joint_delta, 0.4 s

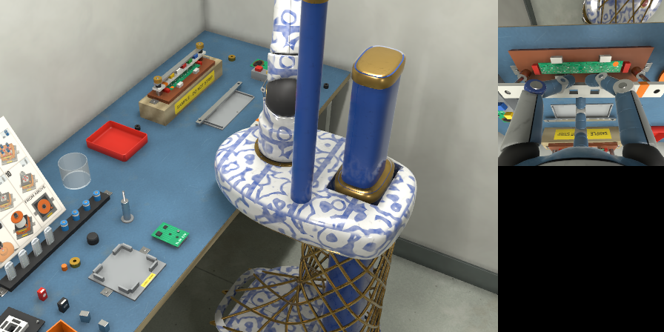R joints 64 26 0 136 13 17 -134, 218 -280 79, 7 0 -100, 52 85 4, 28, tips 0 -19 145, 16 7 144, -26 14 147. Torso joints 579. Base. Camera -530 1265 1275, 37 -67 -64, -87 -48 0

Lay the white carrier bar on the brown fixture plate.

R502506502500501494499485t500505498i494500498m511491495 B500500500
